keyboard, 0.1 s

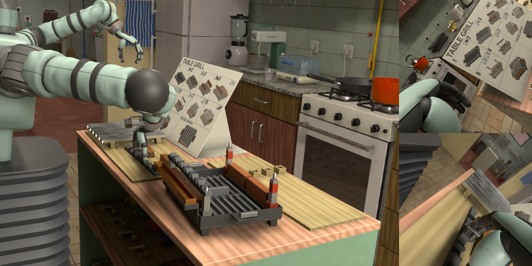R -151 434 1300, 0 100 0, -39 0 92, 61, tips 12 2 104, 18 76 105, 3 75 105. L -255 223 1798, 0 100 -1, -100 0 -2, 40, tips 13 -13 104, 18 -65 105, 3 -66 105. Base. Camera 1340, 1 27 96, 100 -4 0

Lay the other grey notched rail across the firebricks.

R> x2 index 0 -3 0 middle 0 -3 0
